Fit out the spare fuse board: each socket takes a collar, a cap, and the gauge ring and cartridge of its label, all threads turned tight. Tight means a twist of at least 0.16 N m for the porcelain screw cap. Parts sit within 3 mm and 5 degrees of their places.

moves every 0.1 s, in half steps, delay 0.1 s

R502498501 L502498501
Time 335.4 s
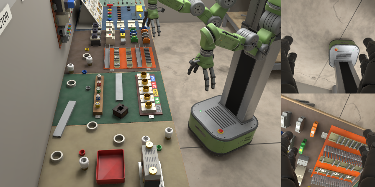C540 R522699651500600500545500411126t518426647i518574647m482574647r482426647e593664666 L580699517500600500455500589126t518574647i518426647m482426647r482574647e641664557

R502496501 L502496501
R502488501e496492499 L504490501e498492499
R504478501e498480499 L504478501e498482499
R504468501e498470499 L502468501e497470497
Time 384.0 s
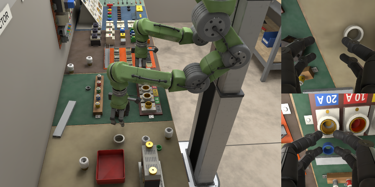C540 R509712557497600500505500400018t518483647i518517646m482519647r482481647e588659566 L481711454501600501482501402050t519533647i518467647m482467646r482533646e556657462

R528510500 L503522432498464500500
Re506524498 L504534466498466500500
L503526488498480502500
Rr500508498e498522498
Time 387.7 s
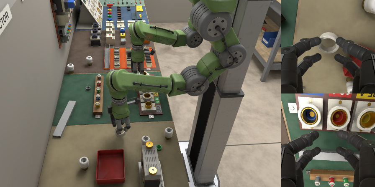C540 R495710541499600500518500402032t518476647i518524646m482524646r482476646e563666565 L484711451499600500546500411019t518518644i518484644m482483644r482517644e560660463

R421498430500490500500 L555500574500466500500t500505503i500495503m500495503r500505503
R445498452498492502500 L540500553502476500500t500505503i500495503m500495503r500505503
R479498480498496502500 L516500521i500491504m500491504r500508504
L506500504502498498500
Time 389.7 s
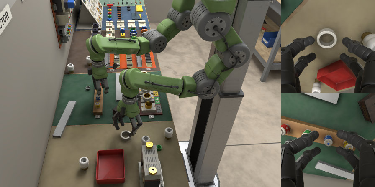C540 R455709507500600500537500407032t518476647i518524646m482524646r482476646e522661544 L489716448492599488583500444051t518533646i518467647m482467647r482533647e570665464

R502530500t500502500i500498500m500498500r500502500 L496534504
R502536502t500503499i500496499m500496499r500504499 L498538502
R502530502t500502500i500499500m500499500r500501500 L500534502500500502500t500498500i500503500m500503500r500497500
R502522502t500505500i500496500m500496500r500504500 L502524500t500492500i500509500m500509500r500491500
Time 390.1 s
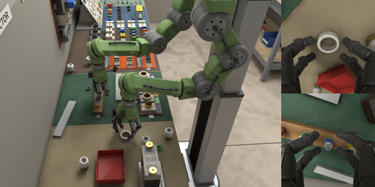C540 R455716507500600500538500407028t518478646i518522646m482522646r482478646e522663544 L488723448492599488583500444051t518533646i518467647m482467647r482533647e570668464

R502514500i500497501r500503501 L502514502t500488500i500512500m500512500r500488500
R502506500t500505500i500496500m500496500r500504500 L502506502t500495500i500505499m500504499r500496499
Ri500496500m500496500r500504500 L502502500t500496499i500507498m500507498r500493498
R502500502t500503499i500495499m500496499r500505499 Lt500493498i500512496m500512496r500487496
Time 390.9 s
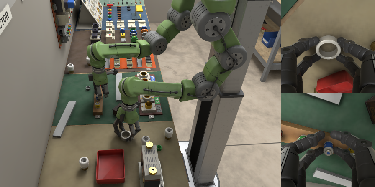C540 R455716507500600500537500407000t518491644i518507643m482516646r482484646e522663544 L488726448491599488583500444031t519523646i518476646m482478646r482524646e570668464

R527432520500508500500 L504462504500490500500m500513496
R549446542500510500500r500501501 L511440517500488500500
R570470561500510500500 L522428534500488500500
R583488570500510498500r500502500e577516546 L536442557500488500500
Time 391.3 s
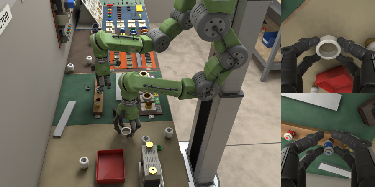C540 R462705513499600500532500405014t518485646i518515646m482518647r482483647e532662550 L489717451492599487587500450031t519523646i518476646m482478646r482524646e571666464

R585496570500510498500m500497499r500503499e579516546 L546466578500488500500
R585500570502510498500e587500546 L550486586500490498500e519494489
R583500570502510498500e550494526 L550496588500490498500e522492472
R583502570500510498500m500496499r500503499 L552500586500488500500
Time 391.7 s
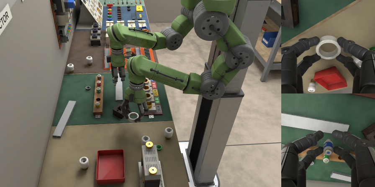C540 R480704528500600500525500403014t518485646i518515647m482517647r482483647e549664559 L499710467494599486590500457031t519523646i518476646m482478646r482524646e577663459

R585504572500510500500r500504498 L554502588502488500500
R587502573502510500500m500496498 L552502588502488500500
R585500568502510498500m500496498 L550504582502488498500
R583502570500512498500m500495498e601478515 L539510565502488498500
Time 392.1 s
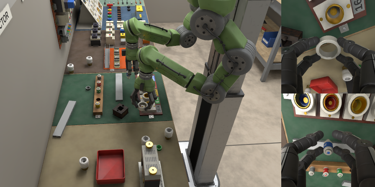C540 R498704543499600500518500402015t518485646i518515647m482517647r482483647e571664567 L510710485494599485594501466031t519523646i518476646m482478646r482524646e576664453

R579504566500512498500r500505498 L527514544502490498500
R562512551502510498500 L512510523500494500500
R542516533502508498500
R521512518m500495498r500505499 L500500500502500498500
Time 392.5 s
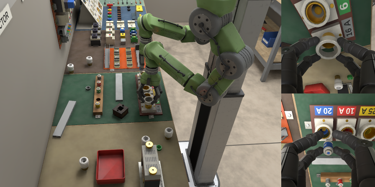C540 R513705555500600500510500400015t518485646i518515647m482517647r482483646e588660566 L515713493495599485596500471031t519523646i518476646m482478646r482524646e574665452

R508504507500502500500m500494498
hold
R500500500
Rr500506498 L500500500
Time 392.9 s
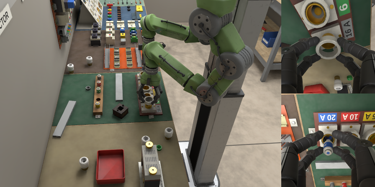C540 R514707557500600499508500400015t518485646i518515647m482517647r482483647e589660566 L515713493496599486596500471031t519523646i518476646m482478646r482524646e574665452

hold
R498500500r500507498
Rm500494499
hold
Rm500493498r500507498
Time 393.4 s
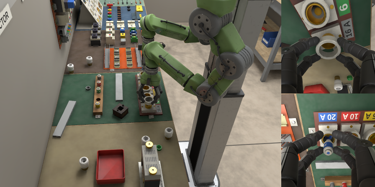C540 R514707557500600500508500400015t518485646i518515647m482517647r482484647e589660566 L515713493496599486596500471031t519523646i518476646m482478646r482524646e574665452

hold
hold
R500504498m500492498 L500504500
R500510498 L500510498
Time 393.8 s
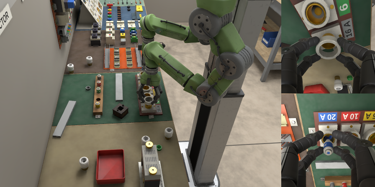C540 R514707557500600500508500400015t518485646i518515647m482517647r482483647e589660566 L515713493496599486596500471031t519523646i518476646m482478646r482524646e574665452

R500518498 L500512498
R498524500m500492497r500508497 L500514500
R500528500502500500500 L500518500
R500526500 L500520500
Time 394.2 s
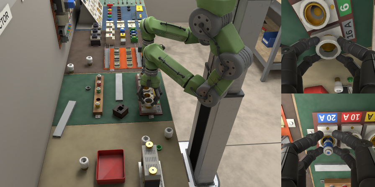C540 R514711557500600500508500400015t518485646i518515647m482516647r482483647e589662566 L515716493496599486596500471031t519523646i518476646m482478646r482524646e574666452

R500520500 L500518500
R500514500t500497500i500503500m500495497r500505497 L500514500t500493498i500511497m500509498r500488497
R500508498t500491500i500509500m500501497r500499498 L500508500t500497499i500504499m500503499r500496499
R502502500500502500500i500509500m500503497r500497498 Lt500501500i500499500m500499500r500501500
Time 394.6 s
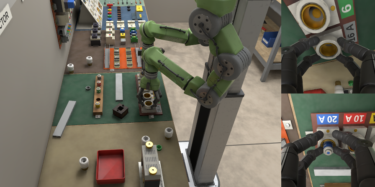C540 R514715557500600500508500400018t518483646i518516647m482517646r482483646e589663566 L514719493496599486596500471031t519524646i518476646m482478646r482524646e575668452

Rm500504498r500496499 L500498500t500502500i500499500r500501500
R500498500500500500500m500505500r500496500 L500496500t500502500i500499500m500499500r500502500
Rm500505502r500495501 L500488500t500502500i500498500m500498500r500502500
R500496500m500504502 L500480500500502500500t500499500i500502500m500501500r500498500
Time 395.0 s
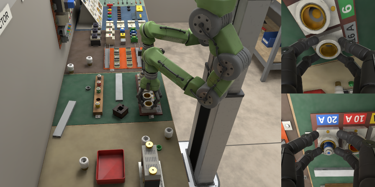C540 R514715557500600500508500400033t518476646i518524647m482521644r482479645e589663566 L515719493496599486596500471036t519526646i518474646m482476646r482526646e574667452

R500484500r500497501 L498470500500514498500t500494499i500509498m500509498r500490498
R496472498i500499500 L490466497502528496500t500489498i500516496m500515496r500484496
R479464490500496500500r500500501 L468468498502534494500t500500501i500500501m500499501r500500501
R455464485500490500500 L446474498502536494500t500503501r500505502
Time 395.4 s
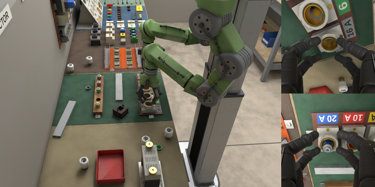C540 R513711556500600500508500400033t518476646i518524647m482524646r482476646e587662566 L513713493496599488591499458019t519519645i518484644m482485644r482516644e573665454

R428476477500488500500 L430484497502536494500
R410490471500488500500 L424492498502536494500
R402498467500488500500 L424498498502536496500
R404500467500490500500 L424498496504536498500r500501500
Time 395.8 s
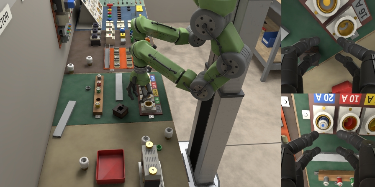C540 R497707551500600501517501401032t518476646i518524647m482524646r482476647e567664564 L498710493498600490577496436031t519524646i518477647m482477647r482523647e563664462

R406498465498490500500 L426498497504534498500
R408498467498488502500e401512479 L428498497504534496500e444486524
R408498467500488502500 L428498497502536498500e442484522
R406498467500488502500 L428498497502536498500e441486518
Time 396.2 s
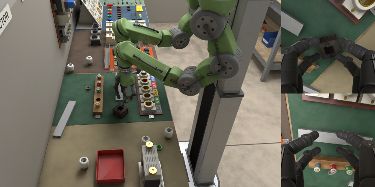C540 R476707544501600500525500403032t518476646i518524647m482524646r482476647e545666560 L482710492499600494557496418031t519524646i518477647m482476647r482524647e551661468

R408500467500488502500 L428498499504536498500
R414502470500488502500 L428498499504536498500
R434508477500488502500 L434498497504534500500
R457514485498490502500 L440498498504534500500
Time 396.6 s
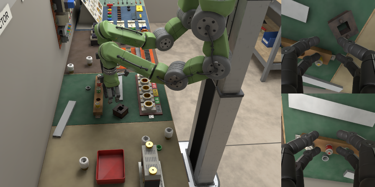C540 R457708537501600501533500406032t518476646i518524647m482524646r482476647e527664555 L465710492500600497533497406031t519524646i518477647m482476647r482524647e537658471

R482510493 L454498497504536500500
R498502498500498502500 L472498498504532500500
L488498499504520500500
hold
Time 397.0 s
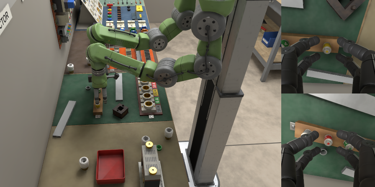C540 R452710536501600500537500407032t518476646i518524647m482524646r482476647e525664554 L456710491500600500509500400031t519524646i518477647m482476647r482524647e530656472

R502498500500500502500 L502498500
hold
R502500500
hold
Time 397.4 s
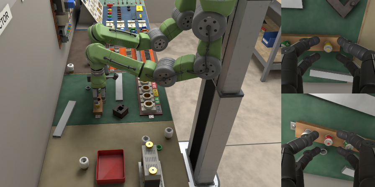C540 R453709536500600500537500407032t518476646i518524647m482524646r482476647e526665554 L456710491500600500508500400031t519524646i518477647m482476647r482524647e530656472

hold
R504498498
R506498498 L504498498
hold
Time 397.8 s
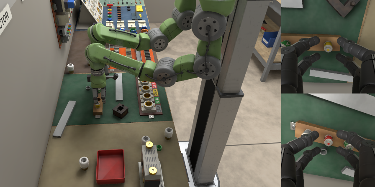C540 R453710535500600500537500407032t518476646i518524647m482524646r482476647e526665554 L456710491500600500508500400031t519524646i518477647m482476647r482524647e531656471

hold
hold
hold
hold
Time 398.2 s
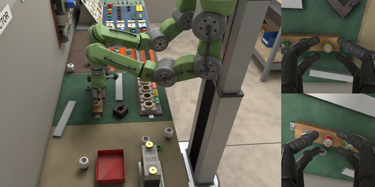C540 R453710535500600500537500407032t518476646i518524647m482524646r482476647e526665554 L456710491500600500508500400031t519524646i518477647m482476647r482524647e531656471

hold
R502498500
hold
hold
